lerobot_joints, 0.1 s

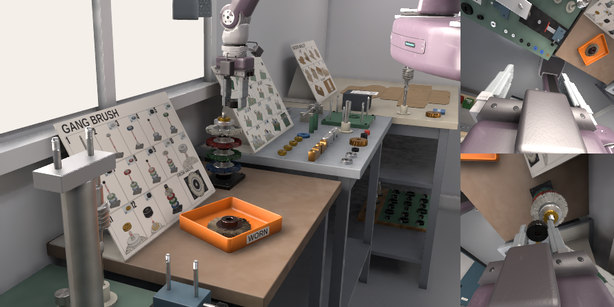R joints 27 59 15 73 0 33 -89, 485 -404 236, 0 0 -100, 88 -48 0, 41. L joints 18 28 1 95 0 55 -18, 466 318 489, 0 0 -100, 0 -100 0, 94. Torso joints 895. Base. Camera 357 935 497, 10 -95 -29, -99 -11 1
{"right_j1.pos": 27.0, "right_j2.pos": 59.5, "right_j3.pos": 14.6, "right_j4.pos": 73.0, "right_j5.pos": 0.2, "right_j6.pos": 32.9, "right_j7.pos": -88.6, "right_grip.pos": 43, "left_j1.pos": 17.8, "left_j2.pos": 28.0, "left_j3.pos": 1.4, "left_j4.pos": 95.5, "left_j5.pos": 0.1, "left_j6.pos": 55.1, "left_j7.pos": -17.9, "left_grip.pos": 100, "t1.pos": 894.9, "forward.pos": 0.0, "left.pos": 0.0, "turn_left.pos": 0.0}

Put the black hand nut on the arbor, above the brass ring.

{"right_j1.pos": 27.0, "right_j2.pos": 64.0, "right_j3.pos": 11.7, "right_j4.pos": 66.6, "right_j5.pos": -0.1, "right_j6.pos": 37.1, "right_j7.pos": -95.9, "right_grip.pos": 33, "left_j1.pos": 17.8, "left_j2.pos": 28.0, "left_j3.pos": 1.4, "left_j4.pos": 95.6, "left_j5.pos": 0.1, "left_j6.pos": 55.1, "left_j7.pos": -17.9, "left_grip.pos": 100, "t1.pos": 894.9, "forward.pos": 0.0, "left.pos": 0.0, "turn_left.pos": 0.0}
